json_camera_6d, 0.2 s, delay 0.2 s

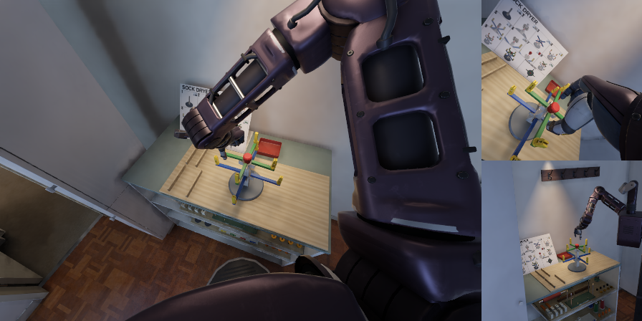R -36 -37 496, 5 58 82, 35 -77 53, 33, tips 13 8 104, 13 70 106, 5 37 62, -8 34 56, -18 33 50. Base. Camera 713, 0 -60 -80
{"arm": {"position": [-0.036, -0.037, 0.496], "rotation": [-0.934, -0.263, 0.243, 0.355, -0.773, 0.525], "gripper": 0.033, "thumb": [0.013, 0.008, 0.104], "index": [0.013, 0.070, 0.106], "middle": [0.005, 0.037, 0.062], "ring": [-0.008, 0.034, 0.056], "little": [-0.018, 0.033, 0.050]}, "base": [0.000, 0.000, 0.000]}

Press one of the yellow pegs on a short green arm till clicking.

{"arm": {"position": [0.040, -0.032, 0.510], "rotation": [-0.960, -0.221, 0.171, 0.279, -0.782, 0.558], "gripper": 0.014, "thumb": [0.013, 0.022, 0.104], "index": [0.013, 0.058, 0.106], "middle": [0.005, 0.036, 0.062], "ring": [-0.008, 0.034, 0.055], "little": [-0.017, 0.033, 0.050]}, "base": [0.000, 0.000, 0.000]}
